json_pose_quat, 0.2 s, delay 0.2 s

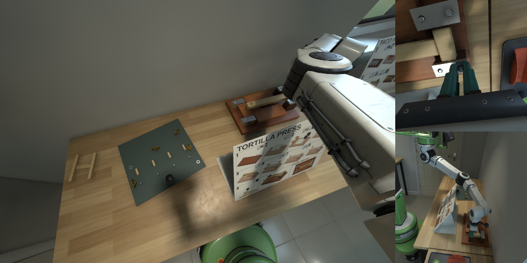R 778 -440 114, 0 1 -100, 1 -100 -1, 14. Base. Head -17 63. Camera 503 176 619, 43 -13 -89, -29 -96 0
{"arm": {"position": [0.778, -0.440, 0.114], "rotation": [0.003, -1.000, -0.003, -0.001], "gripper": 0.014}, "base": [0.000, 0.000, 0.000], "head": [-0.299, 1.100]}

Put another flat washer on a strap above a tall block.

{"arm": {"position": [0.778, -0.439, 0.114], "gripper": 0.029}, "head": [-0.298, 1.100]}
